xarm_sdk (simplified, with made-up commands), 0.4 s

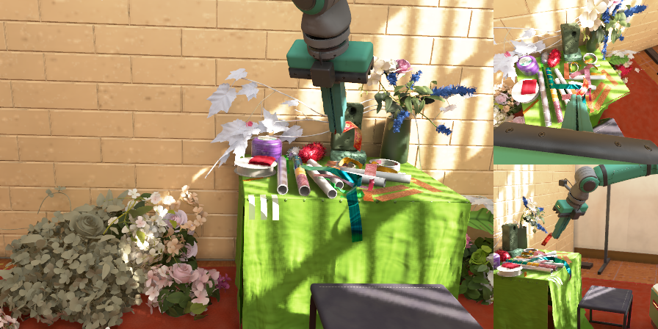R 544 -117 134, 37 -45 -81, -78 -62 -2, 1. Camera -87 336 257, 89 -38 -26, -39 -92 3
arm.set_servo_cartesian([543.6, -116.8, 133.7, -178.9, -35.8, -52.3])
arm.set_gripper_position(9)

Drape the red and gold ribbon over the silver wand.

arm.set_servo_cartesian([564.8, -30.9, 93.3, -178.1, -33.9, -48.0])
arm.set_gripper_position(3)
